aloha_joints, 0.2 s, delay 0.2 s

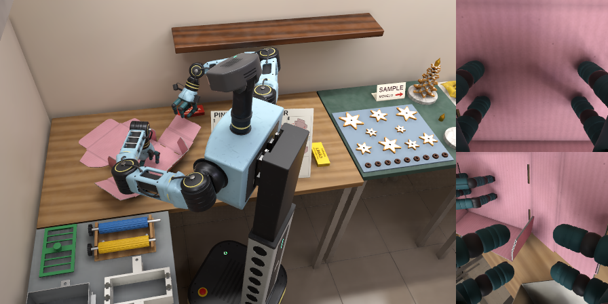R joints 84 77 -97 106 -63 59 -65, 446 -253 128, 7 57 -82, -11 -81 -57, 30, tips 19 -23 109, 19 23 109, -19 23 109, -19 -23 110. L joints 74 6 -96 69 -103 77 -32, 483 -20 16, 0 -1 -100, -13 -99 1, 80, tips 19 47 131, 19 -49 131, -19 -49 131, -19 47 131. Torso joints 752. Base. Camera -317 854 1351, 29 -61 -73, -89 -46 3
[1.283, 0.111, -1.671, 1.207, -1.796, 1.341, -0.561, 0.72, 0.019, 0.047, 0.131, 0.019, -0.049, 0.131, -0.019, -0.049, 0.131, -0.019, 0.047, 0.131, 1.460, 1.347, -1.695, 1.845, -1.099, 1.038, -1.142, 0.27, 0.019, -0.023, 0.109, 0.019, 0.023, 0.109, -0.019, 0.023, 0.109, -0.019, -0.023, 0.110, 0.752, 0.000, 0.000, 0.000]

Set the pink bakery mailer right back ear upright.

[1.296, 0.121, -1.671, 1.246, -1.794, 1.360, -0.536, 0.70, 0.019, 0.047, 0.131, 0.019, -0.047, 0.131, -0.019, -0.047, 0.131, -0.019, 0.047, 0.131, 1.613, 1.091, -1.773, 1.690, -1.299, 1.179, -0.923, 0.26, 0.019, -0.024, 0.109, 0.019, 0.023, 0.109, -0.019, 0.023, 0.109, -0.019, -0.024, 0.109, 0.750, 0.000, 0.000, 0.000]
